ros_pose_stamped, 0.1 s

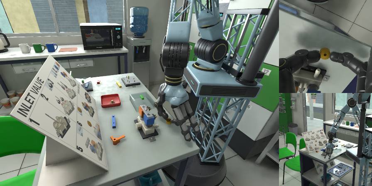R 324 376 30, -5 5 -100, -68 73 7, 18, tips 0 -23 158, 30 109 170, 0 19 160, -30 107 171. Camera 445 834 427, 2 -86 -50, -100 -4 2
pose: {position: {x: 0.3239, y: 0.3763, z: 0.0302}, orientation: {x: 0.364, y: -0.931, z: -0.032, w: 0.014}}
gripper: {position: 0.0180}
thumb: {thumb_x: 0.0000, thumb_y: -0.0225, thumb_z: 0.1578}
index: {index_x: 0.0303, index_y: 0.1087, index_z: 0.1698}
middle: {middle_x: 0.0000, middle_y: 0.0188, middle_z: 0.1600}
ring: {ring_x: -0.0303, ring_y: 0.1066, ring_z: 0.1710}

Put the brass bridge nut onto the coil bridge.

pose: {position: {x: 0.3241, y: 0.3767, z: 0.0347}, orientation: {x: 0.364, y: -0.931, z: -0.031, w: 0.015}}
gripper: {position: 0.0030}
thumb: {thumb_x: 0.0000, thumb_y: -0.0181, thumb_z: 0.1555}
index: {index_x: 0.0303, index_y: 0.1087, index_z: 0.1697}
middle: {middle_x: 0.0000, middle_y: 0.0116, middle_z: 0.1565}
ring: {ring_x: -0.0303, ring_y: 0.1035, ring_z: 0.1723}
